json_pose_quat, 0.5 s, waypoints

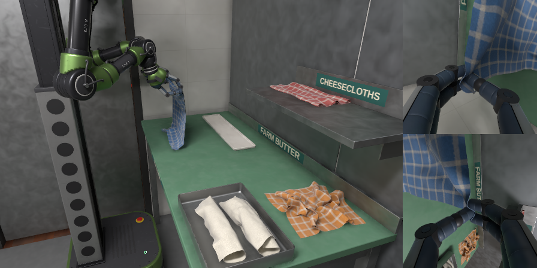R 381 -83 1094, 81 0 -59, 59 0 81, 0, tips 0 -3 141, 12 6 145, -12 6 144. L 384 157 1094, 81 0 -59, -59 0 -81, 0, tips 0 0 144, 12 -7 146, -12 -7 146. Base. Camera 103 -1269 1393, 28 88 -39, 95 -31 -1
{"right": {"position": [0.381, -0.083, 1.094], "rotation": [0.322, 0.628, 0.631, 0.321], "gripper": 0.000, "thumb": [0.000, -0.003, 0.141], "index": [0.012, 0.006, 0.145], "middle": [-0.012, 0.006, 0.144]}, "left": {"position": [0.384, 0.157, 1.094], "rotation": [0.320, -0.629, 0.631, -0.321], "gripper": 0.000, "thumb": [0.000, 0.000, 0.144], "index": [0.012, -0.007, 0.146], "middle": [-0.012, -0.007, 0.146]}, "base": [0.000, 0.000, 0.000]}

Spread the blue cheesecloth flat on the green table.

{"right": {"position": [0.421, -0.083, 1.171], "rotation": [0.365, 0.604, 0.608, 0.364], "thumb": [0.000, 0.009, 0.135], "index": [0.012, -0.006, 0.140], "middle": [-0.012, -0.004, 0.139]}, "left": {"position": [0.423, 0.157, 1.171], "rotation": [0.363, -0.609, 0.604, -0.364], "thumb": [0.000, -0.016, 0.134], "index": [0.012, 0.009, 0.138], "middle": [-0.012, 0.008, 0.139]}}
